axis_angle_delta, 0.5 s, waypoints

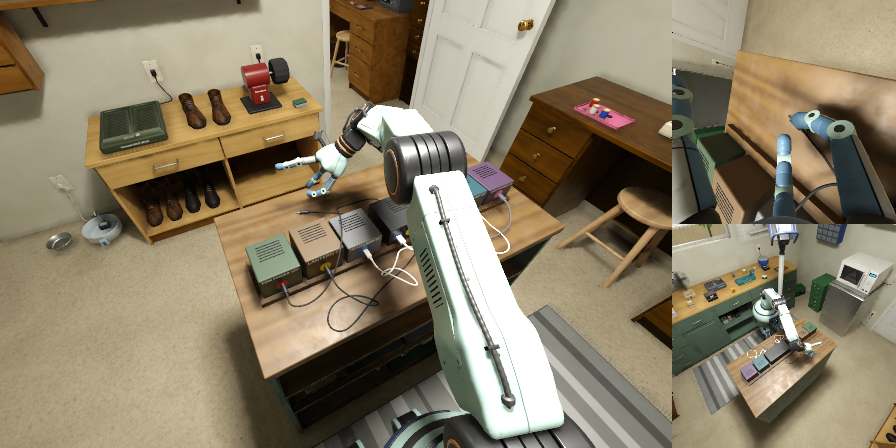R 677 -33 946, 17 65 -74, -21 -71 -67, 81, tips 0 -107 132, 17 9 147, -17 10 147. Base. Camera 44 176 1527, 60 -28 -75, -43 -90 0

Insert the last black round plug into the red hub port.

position: 0.1 -0.1 -1.9; rotation: -0.17 -0.34 -0.93 1.3; gripper: 7.8; thumb: 0.0 0.7 0.5; index: 0.1 0.1 0.0; middle: 0.0 0.0 0.0
